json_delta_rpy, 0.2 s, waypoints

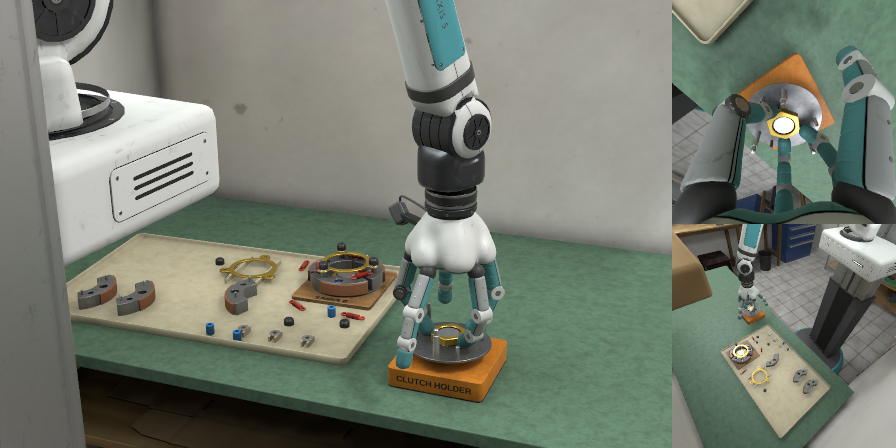R 526 -152 60, 0 0 -100, 20 -98 0, 38, tips 0 -26 145, 89 -29 145, 17 22 146, -16 23 146, -89 -29 145. Base. Camera -559 -677 667, 79 49 -37, 52 -85 -2

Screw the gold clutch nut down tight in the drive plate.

{"arm": {"position": {"x": 0.3, "y": 0.9, "z": -0.8}, "rotation": {"roll": 0.0, "pitch": 0.0, "yaw": -25.5}, "grip": 0.14, "thumb": {"thumb_x": 0.0, "thumb_y": 4.7, "thumb_z": -2.2}, "index": {"index_x": 0.6, "index_y": -0.2, "index_z": -0.2}, "middle": {"middle_x": -5.2, "middle_y": -4.1, "middle_z": -2.7}, "ring": {"ring_x": 3.8, "ring_y": -4.3, "ring_z": -2.2}, "little": {"little_x": 0.1, "little_y": 0.1, "little_z": 0.1}}}
